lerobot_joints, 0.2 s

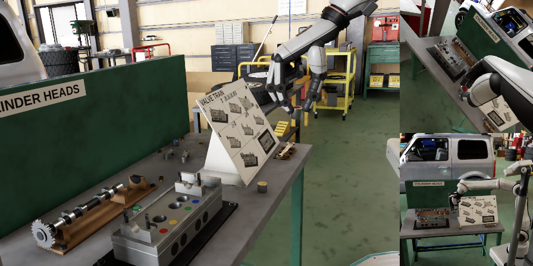R joints -49 3 97 -47 64 37, 495 392 285, 0 -1 -100, 99 12 0, 19, tips 22 44 177, 34 83 179, 9 86 178, -14 61 79, -31 59 72. Torso joints 459. Base. Camera 487 1223 476, 28 -92 -29, -96 -27 -6
{"j1.pos": -49.2, "j2.pos": 2.6, "j3.pos": 97.5, "j4.pos": -47.2, "j5.pos": 63.9, "j6.pos": 36.7, "grip.pos": 14, "thumb_x.pos": 22.0, "thumb_y.pos": 44.3, "thumb_z.pos": 176.7, "index_x.pos": 33.7, "index_y.pos": 83.5, "index_z.pos": 178.5, "middle_x.pos": 8.9, "middle_y.pos": 85.7, "middle_z.pos": 177.7, "ring_x.pos": -14.2, "ring_y.pos": 61.3, "ring_z.pos": 79.4, "little_x.pos": -31.5, "little_y.pos": 59.3, "little_z.pos": 72.0, "t1.pos": 458.6, "forward.pos": 0.0, "left.pos": 0.0, "turn_left.pos": 0.0}

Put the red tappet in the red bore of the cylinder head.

{"j1.pos": -49.1, "j2.pos": 2.9, "j3.pos": 97.3, "j4.pos": -46.9, "j5.pos": 63.6, "j6.pos": 36.8, "grip.pos": 3, "thumb_x.pos": 24.3, "thumb_y.pos": 56.5, "thumb_z.pos": 173.6, "index_x.pos": 31.8, "index_y.pos": 74.5, "index_z.pos": 175.6, "middle_x.pos": 8.7, "middle_y.pos": 81.9, "middle_z.pos": 176.4, "ring_x.pos": -14.4, "ring_y.pos": 61.6, "ring_z.pos": 79.2, "little_x.pos": -30.4, "little_y.pos": 59.3, "little_z.pos": 72.4, "t1.pos": 458.7, "forward.pos": 7.7, "left.pos": 6.8, "turn_left.pos": -0.4}
